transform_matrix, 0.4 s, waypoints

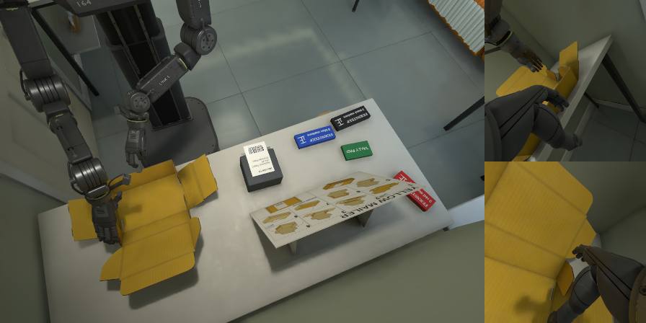R 588 -183 862, -15 5 -99, 94 -30 -16, 81, tips 12 -31 89, 18 110 89, 3 110 91, -11 111 88, -26 104 71. L 375 -109 797, 18 -9 -98, -87 45 -21, 52, tips 13 -7 105, 20 -72 105, 5 -72 105, -8 -34 56, -18 -33 50. Base. Camera 883 103 1740, -36 13 -92, 32 95 0
right matrix: 0.300 0.941 -0.154 0.588 0.954 -0.296 0.049 -0.183 0.001 -0.162 -0.987 0.862; gripper: 0.081; thumb: 0.012 -0.031 0.089; index: 0.018 0.110 0.089; middle: 0.003 0.110 0.091; ring: -0.011 0.111 0.088; little: -0.026 0.104 0.071
left matrix: -0.458 -0.870 0.184 0.375 -0.889 0.449 -0.092 -0.109 -0.003 -0.206 -0.979 0.797; gripper: 0.052; thumb: 0.013 -0.007 0.105; index: 0.020 -0.072 0.105; middle: 0.005 -0.072 0.105; ring: -0.008 -0.034 0.056; little: -0.018 -0.033 0.050
base: 0.000 0.000 0.000

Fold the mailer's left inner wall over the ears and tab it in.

right matrix: 0.333 0.931 -0.150 0.612 0.943 -0.329 0.052 -0.195 -0.001 -0.158 -0.987 0.862; gripper: 0.080; index: 0.018 0.111 0.090; middle: 0.003 0.111 0.090; little: -0.026 0.106 0.070
left matrix: -0.492 -0.852 0.178 0.401 -0.870 0.482 -0.098 -0.113 -0.003 -0.204 -0.979 0.797; index: 0.020 -0.071 0.106; middle: 0.005 -0.071 0.105; ring: -0.008 -0.034 0.055; little: -0.018 -0.032 0.050
base: -0.026 -0.010 0.030
